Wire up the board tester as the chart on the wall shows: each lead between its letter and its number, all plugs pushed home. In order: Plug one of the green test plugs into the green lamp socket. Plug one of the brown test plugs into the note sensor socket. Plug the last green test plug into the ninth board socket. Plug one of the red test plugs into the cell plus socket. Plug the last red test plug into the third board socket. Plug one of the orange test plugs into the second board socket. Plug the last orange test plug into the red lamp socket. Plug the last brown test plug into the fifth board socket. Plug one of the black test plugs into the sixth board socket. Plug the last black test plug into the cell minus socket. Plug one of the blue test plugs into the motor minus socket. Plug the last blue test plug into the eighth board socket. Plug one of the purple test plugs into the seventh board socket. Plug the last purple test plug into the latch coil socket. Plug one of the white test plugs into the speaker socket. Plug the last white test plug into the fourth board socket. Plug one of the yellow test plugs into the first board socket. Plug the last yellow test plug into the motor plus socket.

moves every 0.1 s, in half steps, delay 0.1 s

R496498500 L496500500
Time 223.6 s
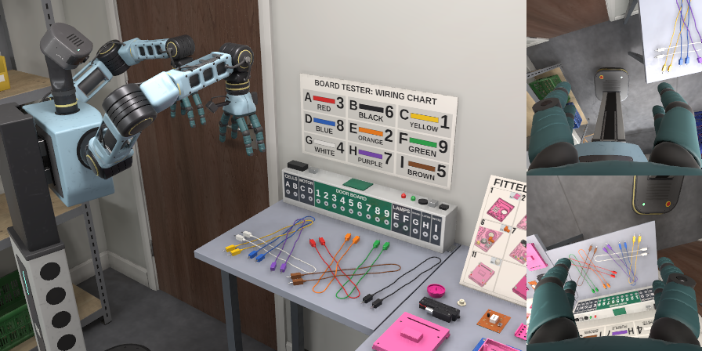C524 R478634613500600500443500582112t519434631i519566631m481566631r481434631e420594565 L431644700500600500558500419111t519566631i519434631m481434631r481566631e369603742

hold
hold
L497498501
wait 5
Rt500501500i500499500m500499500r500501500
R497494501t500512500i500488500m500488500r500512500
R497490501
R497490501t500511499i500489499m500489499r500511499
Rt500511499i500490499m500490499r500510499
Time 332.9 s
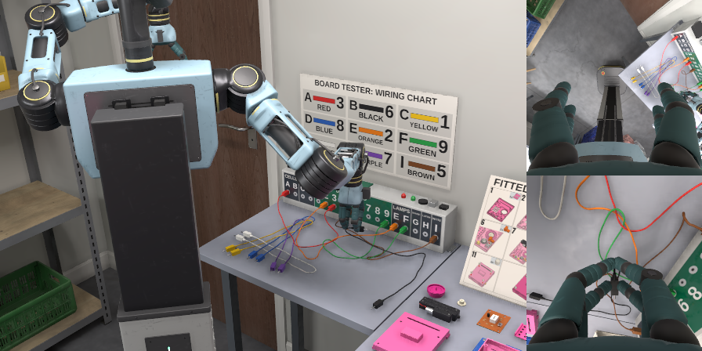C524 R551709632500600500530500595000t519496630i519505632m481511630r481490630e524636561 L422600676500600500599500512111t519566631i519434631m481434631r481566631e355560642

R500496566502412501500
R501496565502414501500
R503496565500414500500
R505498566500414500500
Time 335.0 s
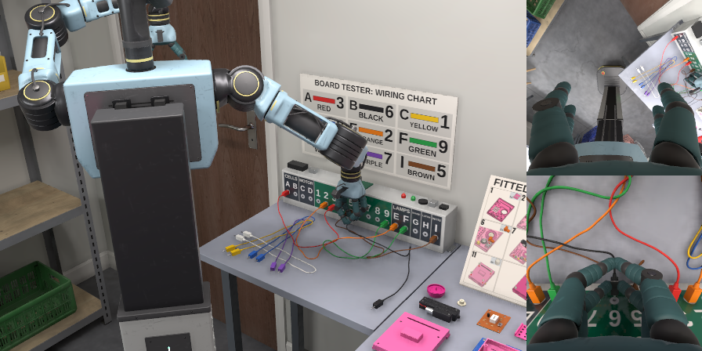C524 R554719660500600500423500564000t519496630i519505632m481511630r481490630e540632591 L422600676500600500599500512111t519566631i519434631m481434631r481566631e355559642

R509496510
R509498510
R512498513
R515498516
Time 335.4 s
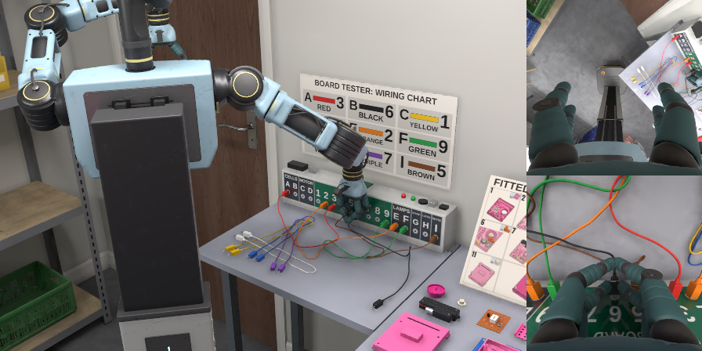C524 R556718661500600500423500564000t519496630i519505632m481511630r481490630e540632593 L422600676500600500599500512111t519566631i519434631m481434631r481566631e355559642

R514498518
R516496519
hold
R511498511
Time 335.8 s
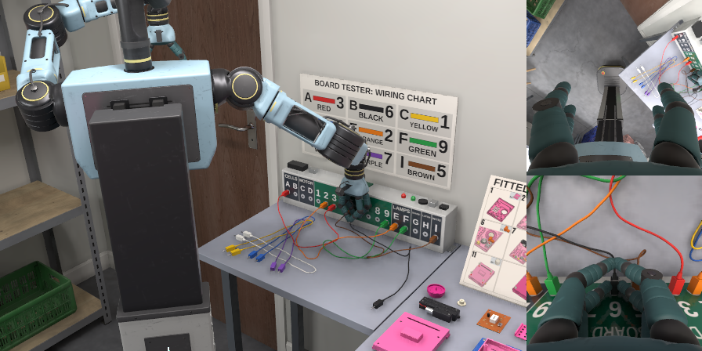C524 R557718663499600499423500564000t519496630i519505632m481511630r481490630e540633595 L422600676500600500599500512111t519566631i519434631m481434631r481566631e355560642

hold
hold
hold
R506498507503500499500t500527481i500458464m500461471r500539471
R503498503t500519488i500468476m500469481r500531481
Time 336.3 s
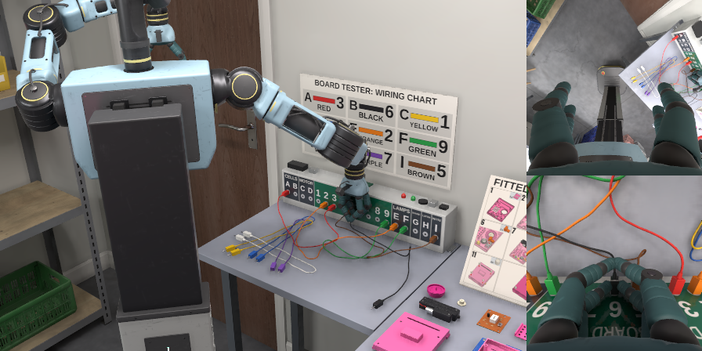C524 R557718663499600499423500564000t519496630i519505632m481511630r481490630e540633596 L422600675500600500599500512111t519566631i519434631m481434631r481566631e355560642

R502498501t500502497i500491492m500488494r500511494
R499498497t500489500i500509498m500504500r500496500
R498498495t500488501i500512500m500506501r500494501
R496496494i500512501m500505501r500493501
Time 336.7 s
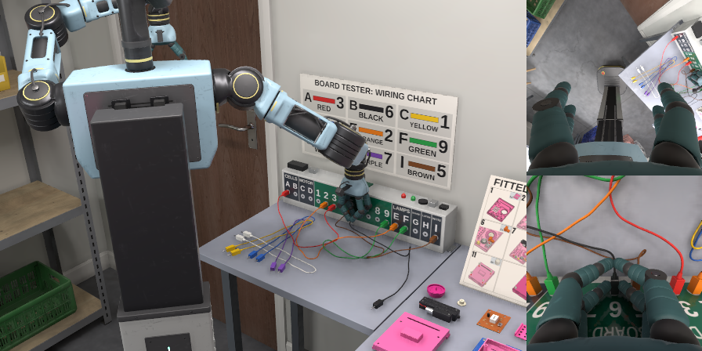C524 R557718663499600500423500564001t519490630i519508630m481514631r481488630e540633595 L422600676500600500599500512111t519566631i519434631m481434631r481566631e355560642

R492490493i500507501r500495501
R493482491i500502500m500501500r500498500
R495466492
R495458490500504500500r500501500
